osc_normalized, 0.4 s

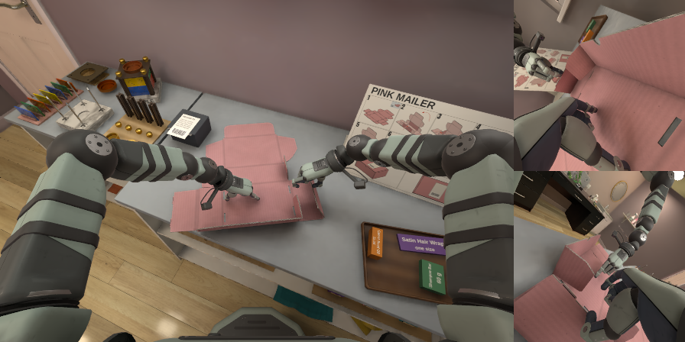R 517 -150 72, -2 17 -99, -10 98 17, 25, tips 12 14 90, 13 67 92, 6 36 63, -9 34 55. L 511 47 10, 12 2 -99, -3 100 2, 61, tips 13 11 102, 13 -90 103, 5 -36 62, -8 -34 55. Base. Head 0 54. Camera 123 1 710, 58 0 -81, 0 -100 0

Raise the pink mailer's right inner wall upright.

[0.008, -0.093, -0.021, -0.029, -0.001, 0.007, 0.47, -0.003, -0.011, 0.005, 0.005, -0.033, 0.000, 0.000, 0.000, 0.000, 0.000, 0.000, 0.000, 0.001, -0.002, -0.001, 0.000, 0.000, 0.000, -0.16, 0.000, 0.000, 0.000, 0.000, 0.000, 0.000, 0.000, 0.000, 0.000, 0.000, 0.000, 0.000, 0.000, 0.000, 0.000, 0.000, 0.000]
